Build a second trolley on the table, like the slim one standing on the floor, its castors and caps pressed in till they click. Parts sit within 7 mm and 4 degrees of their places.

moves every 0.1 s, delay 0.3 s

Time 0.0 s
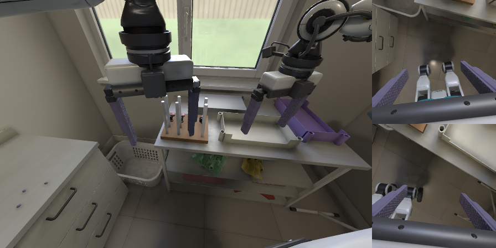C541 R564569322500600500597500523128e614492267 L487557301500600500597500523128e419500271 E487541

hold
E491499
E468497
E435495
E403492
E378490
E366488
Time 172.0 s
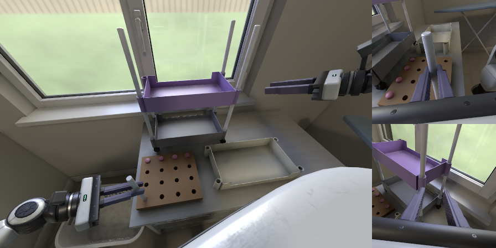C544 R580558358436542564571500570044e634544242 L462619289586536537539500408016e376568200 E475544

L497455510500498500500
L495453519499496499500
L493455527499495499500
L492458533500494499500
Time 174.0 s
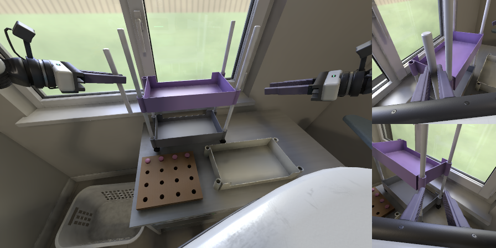C544 R580559358436542564571500570044e634545241 L445548356564537567573498432016e383533241 E475544

L508473547501488501500
L511475547501487501500
L513479546501487501500
L513489538501488500500
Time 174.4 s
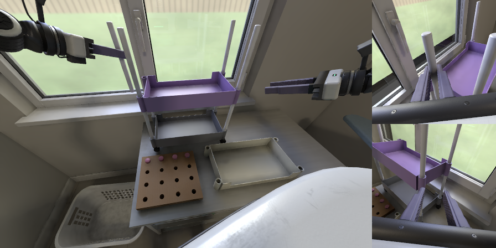C544 R580558358436542564571500570044e634544241 L445533379554536576582498443016e397524255 E475544

L511499527501491500500
L505502515501495500500
hold
hold
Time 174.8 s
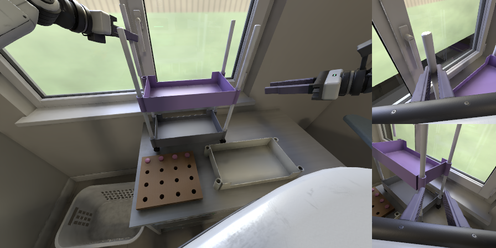C544 R580558358436542564571500570044e634544241 L451524397539537584591499458016e420518268 E475544

hold
hold
hold
L500504500500500501500
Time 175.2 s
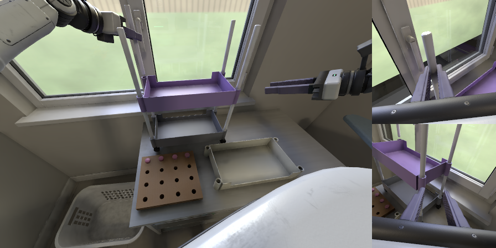C544 R580558358436542564571500570044e634544242 L452525401535536586593499462016e427519270 E475544

L500508501
L500511501
L500512500
L500513500e491502496
L500515500
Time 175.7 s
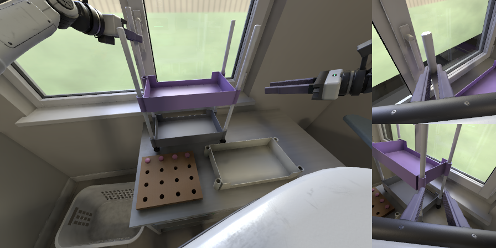C544 R580558358436542564571500570044e634544242 L452526402535536586593500462016e426519270 E475544

L500515500
L500515500
L500509500
L500503499
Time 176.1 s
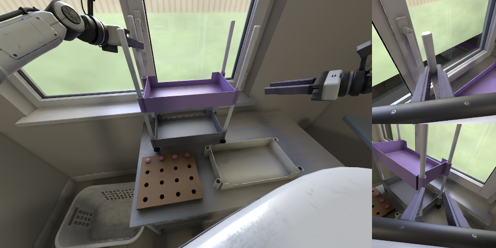C544 R580559358436542564571500571044e634544242 L452533402535536587593500462016e423521269 E475544

hold
hold
hold
hold
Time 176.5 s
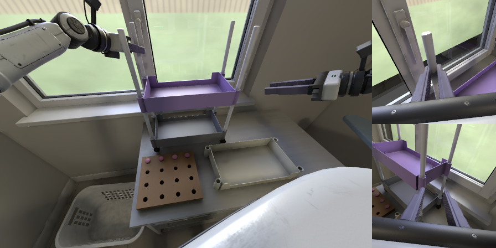C544 R580559358436542564571500570044e634544242 L452536402535535587593500462016e421523269 E475544

hold
hold
hold
hold
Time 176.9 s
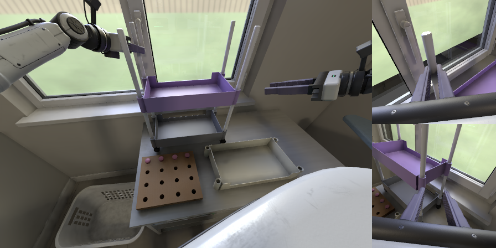C544 R580559358436542564571500570044e634544242 L452536402535536587593500462016e421523269 E475544

hold
hold
hold
hold
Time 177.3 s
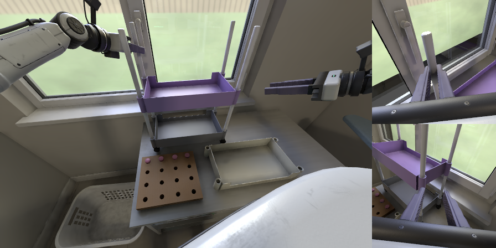C544 R580559358436542564571500570044e634544242 L452536402535536587593500462016e421523269 E475544

hold
hold
hold
hold
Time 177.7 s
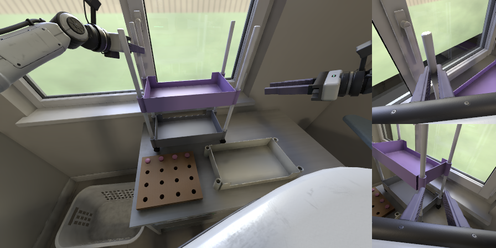C544 R580559358436542564571500570044e634544242 L452536402535536587593500462016e421523269 E475544

hold
hold
L500500500500500500500
hold
hold
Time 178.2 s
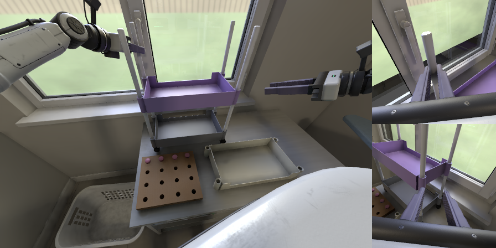C544 R580559358436542564571500570044e634544242 L452536402535536587593500462016e421523269 E475544

hold
L500500500500500500524
hold
hold
hold
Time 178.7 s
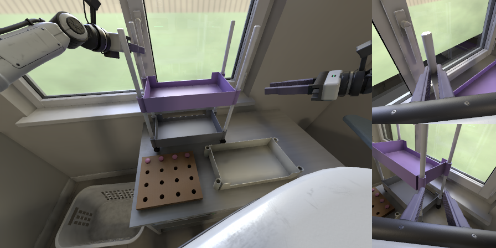C544 R580559358436542564571500570044e634544241 L452536401535535587593500462016e420523269 E475544

hold
hold
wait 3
L497497493
L493492481500500500505
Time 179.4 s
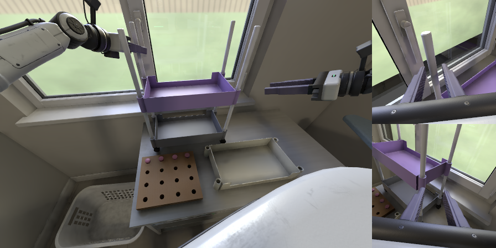C544 R580559358436542564571500570044e634544241 L452536401535535587593500462040e420523269 E475544

L488489472
L487488468499500500500
L487497464497501501500
L487510458496502502500e467483467
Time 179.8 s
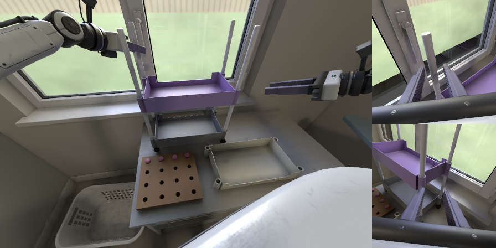C544 R580559358436542564571500571044e634544241 L451535398535535587593500463045e414521265 E475544

L488522455494503503500
L490529456493503504500
L493535458493503504500
L497538459493504504500
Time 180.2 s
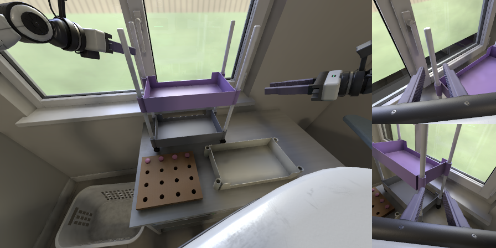C544 R580559358436542564571500571044e634544241 L444534382535538586593501462045e398512252 E475544

L502540461492504504500e487497480
L507540463492503504500
L514541466493503504500
L520542470493503504500
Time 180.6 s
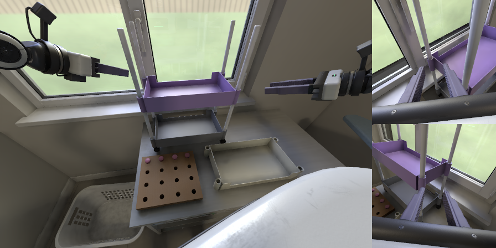C544 R580559358436542564571500571044e634544242 L441548363536548580591502458045e388511240 E475544

L526542475493503504500
L530541480493503504500
R501500500 L532541484494503503500e509510520
L533542488494502502500
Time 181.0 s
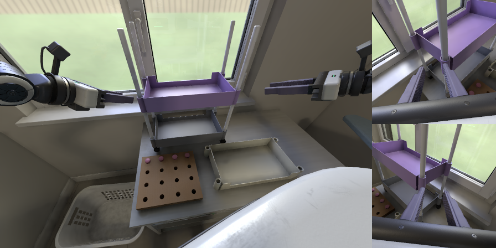C544 R580559358436542564571500571044e634544242 L445563349536557574589503455045e387507235 E475544

L534541493495502502500
L535540496495503503500
L535540498495503503500
L536540500495502503500e527519531
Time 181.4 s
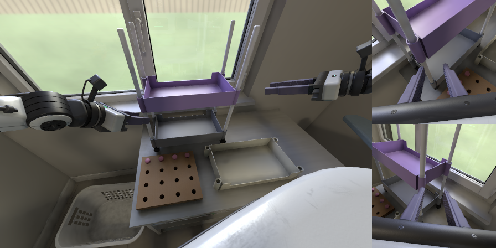C544 R580559358436542564571500570044e634544241 L460584341536566566587503450045e391510243 E475544

L536540501494502503500
L536539502494503503500
L536539502494503503500
L536539502494503503500
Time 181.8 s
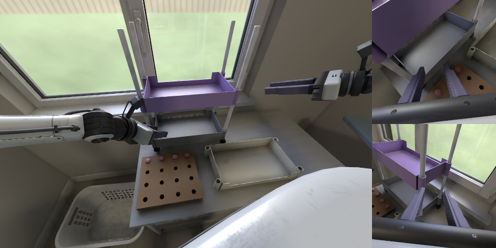C544 R580559358436542564571500570044e634544241 L476602339535573559585502447045e401519257 E475544

L534540502495503503500e539522520
L531542501495503503500
L524540501496502502500
L515537501498501501500e516535504
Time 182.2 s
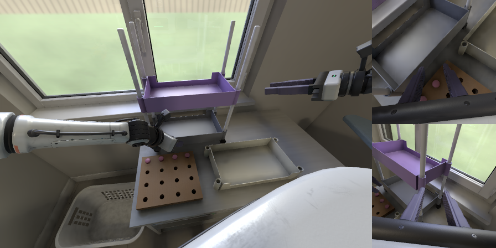C544 R580559358436542564571500570044e634544241 L492620340534580550582501443045e416529268 E475544

L507525501499500501500e505528499
L502510500
hold
hold
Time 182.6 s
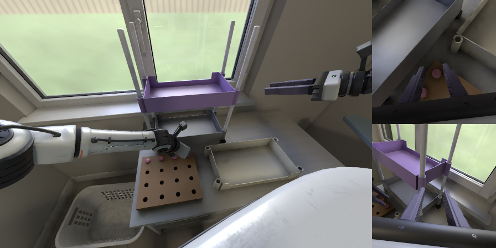C544 R580559358436542564571500570044e634544241 L503637341533584544580500440045e429541273 E475544

hold
hold
hold
L499499500
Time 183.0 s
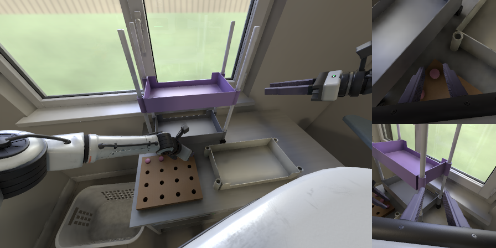C544 R580559358436542564571500570044e634544241 L503640341532584544580500440045e430545273 E475544

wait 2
L500501500
L500508500
L501516500500501499500
L501518500e501518498
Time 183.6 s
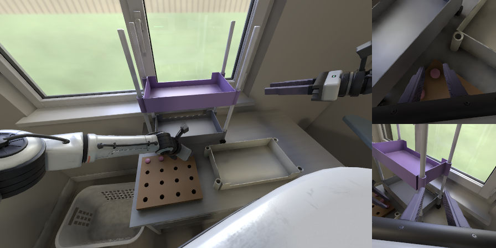C544 R580559358436542564571500570044e634544241 L503640341532584544580500440045e429545273 E475544

L500515499e499519497
L500508499e498513497
hold
hold
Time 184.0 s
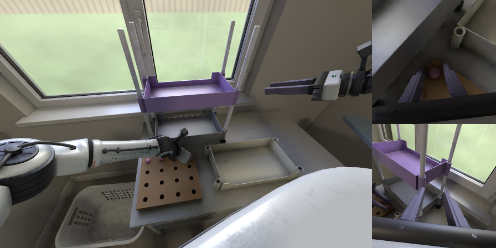C544 R580559358436542564571500570044e634544241 L503646341533584543580500440045e430549272 E475544

L500501500500500500460
L500501500500500500460
L500500500500500500460
hold
L500500500500500500475
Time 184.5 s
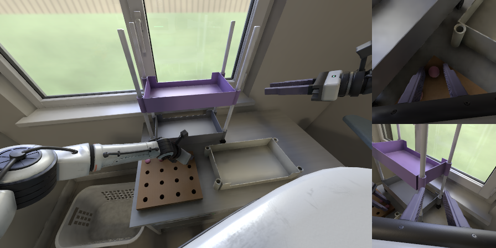C544 R580559358436542564571500570044e634544241 L503647341533584543580500440045e429553271 E475544

L500500500
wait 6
L501487499
L503474498
L509469491500505500500
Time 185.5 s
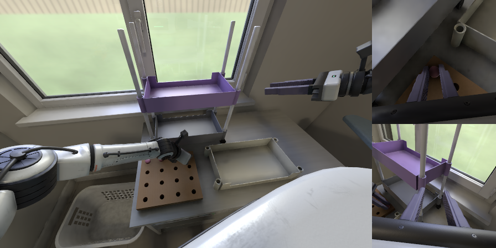C544 R580559358436542564571500570044e634544241 L503647341533584543580500440024e429553271 E475544

L517471481500510500500e494477501
L524476473500512500500e499479502
L529481468500513500500
L531484465499512500500
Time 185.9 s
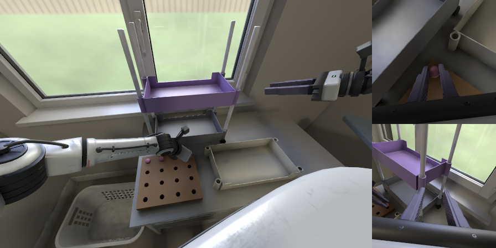C544 R580559358436542564571500570044e634544241 L505638339534584543578500437024e427548272 E475544

L532486465499511500500
L533489464500511500500e511491503
L533492463500512500500e514492503
L531497464500513500500e514497503
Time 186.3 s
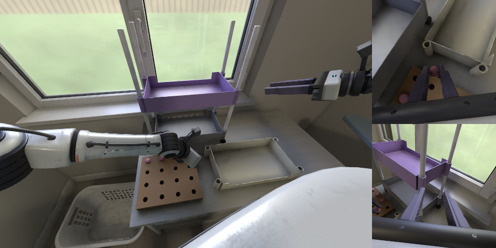C544 R580559358436542564571500570044e634544241 L517629325541584536565500424024e427540273 E475544

L529502468500514500500e515501503
L521509476500511500500
L512514486499507500500
L505510494
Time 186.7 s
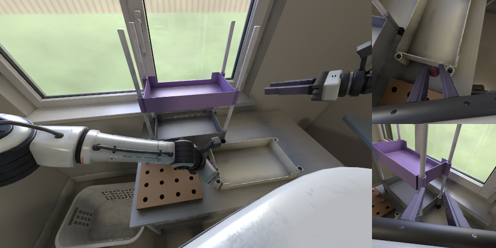C544 R580559358436542564571500571044e634544241 L531626309547584528551501414024e433538274 E475544

L501504498500501499500
hold
hold
L500504501
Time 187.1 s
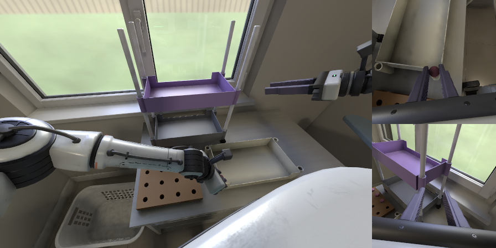C544 R580559358436542564571500570044e634544241 L537630302550584522540500408024e437540275 E475544

L500508501500500501500e499512499
L500511501e500515499
L500512501e498516498
L500513500
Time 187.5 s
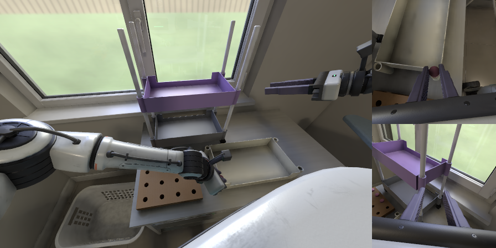C544 R580559358436542564571500570044e634544241 L537630302550584522540500408024e437541275 E475544

L500513500
L500514500
L499517499e499516497
L499518499
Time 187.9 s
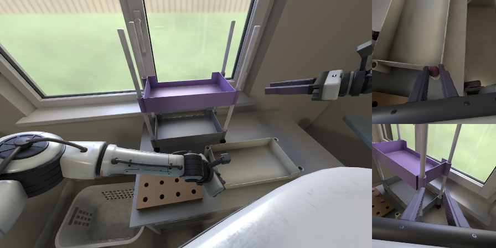C544 R580559358436542564571500570044e634544241 L537636302550584522540500408024e437548274 E475544

hold
hold
L499508499
L499501498
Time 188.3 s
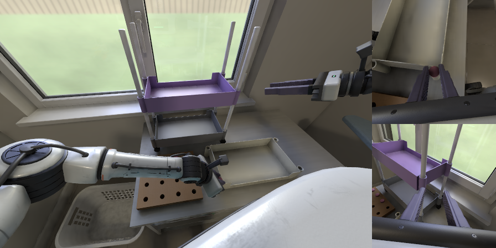C544 R580559358436542564571500570044e634545242 L538637303552583523539500408024e436551274 E475544

L496499491
L493498483
L491498478500500500500
L491499477
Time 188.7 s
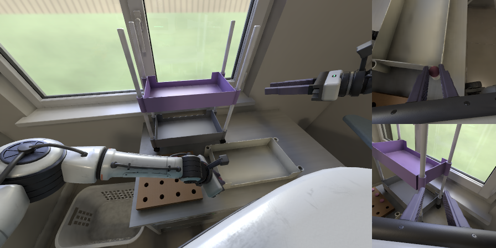C544 R580559358436542564571500570044e634544241 L537636302550583522540500408024e435550273 E475544

L491500479
L493499481
L496499489
L499499496
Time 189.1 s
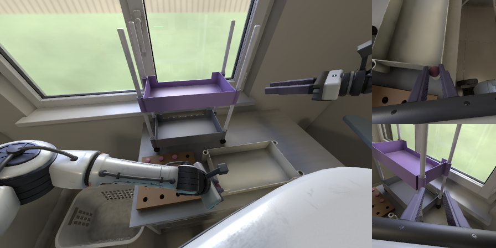C544 R580559358436542564571500570044e634544241 L534636295550584522541500409024e431551272 E475544

hold
hold
L500500500500500500520
hold
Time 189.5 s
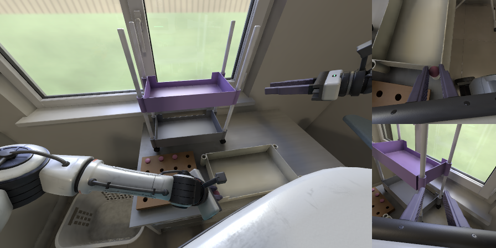C544 R580559358436542564571500571044e634544241 L532636289550584522540500408024e428552271 E475544

hold
hold
hold
hold
R497501499501500498500 L500498501
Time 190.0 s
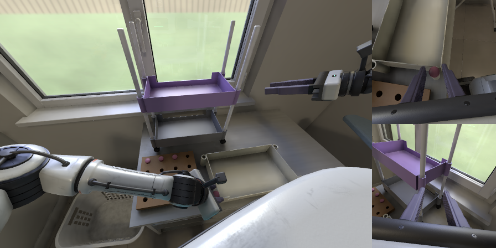C544 R580559358436542564571500570044e634544241 L532636289550584522540500409044e428552271 E475544

R483508496504496490500 L500486500e499487502
R468516491508491481500 L498474499e498477503
R459520488510487474500 L488471497498497501500e490477500
R457522487511484471500 L476475494496493502500e478482495
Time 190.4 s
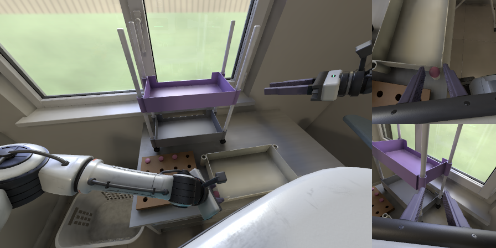C544 R579559358437543565570497571044e634544241 L532635289550584522540500408044e428552271 E475544

R456523487511482470500e501486524 L464478491495489502500e471483491
R456523486511481471500 L456482489493486502500e465482487
R456524487510480472500 L452484487492485503500
R456525488509480474500 L451484487493485503500
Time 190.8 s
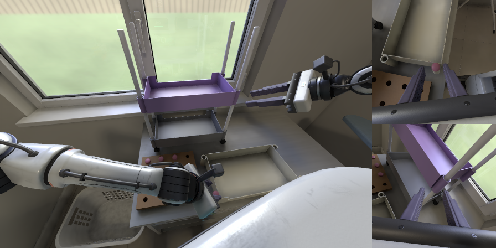C544 R561569353444558559545461580044e635539246 L524623287547586522547497412044e423544271 E475544

R455527488507481477500 L450485487493486503500
R455527489506483479500 L451484488493486504500
R455527489505484481500 L451483488493487504500e467477471
R455527488504484482500 L451484488494487504500e469478468
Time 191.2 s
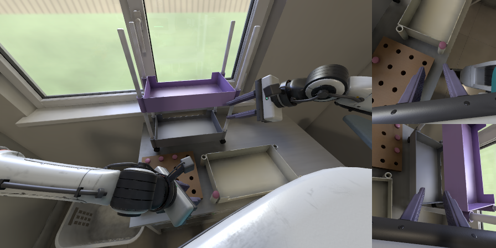C544 R544578347453570554505441581044e633535263 L506616282539589523564492423044e407536264 E475544

R455527487504485483500 L450484489494487504500e470481464
R456527486503485485500 L450483489494487504500e471483460
R456527484502485485500e447512550 L450483490494486504500e474485458
R456526482502484485500e440509545 L450483490494486504500
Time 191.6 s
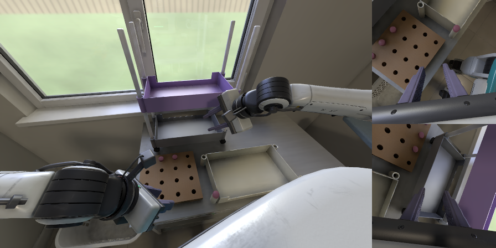C544 R521591342463580548463440571044e622538291 L481608276529593522580489441044e392527251 E475544

R455525482501483485500 L450483490494486504500
R456525481501483485500 L450483489495485505500
R456526481500482485500 L450483487495485505500
R455527483499481485500 L451484485495486505500e488498455
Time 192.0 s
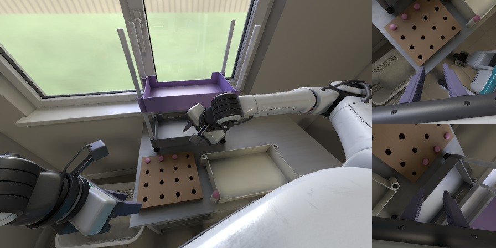C544 R502603335472586543434450556044e599543313 L459600272520596519591489460044e380520232 E475544

R455527486498481486500 L452484483495486504500e492499455
R455527490498480486500 L452484481496486504500
R455528496497479487500 L453484479496486505500
R455528503496479488500 L454484478496487504500
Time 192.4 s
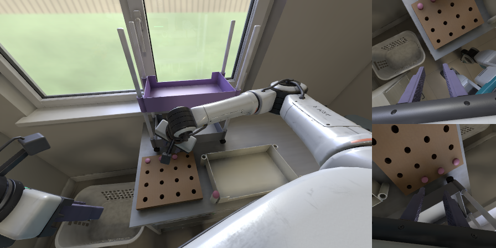C544 R482615328482592536412469535044e570548324 L438592266510598516598493481044e373520211 E475544

R457530509495479489500 L460486480496488503500
R461531512495480490500 L468490484496490503500
R470531512496485493500 L482494491
R479528511497490497500
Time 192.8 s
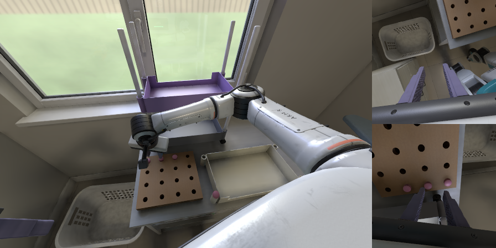C544 R462628327492596526401490506044e544551324 L418585257502599512600498502044e371524191 E475544

R490517507498494499500 L499500500
R497506503
hold
hold
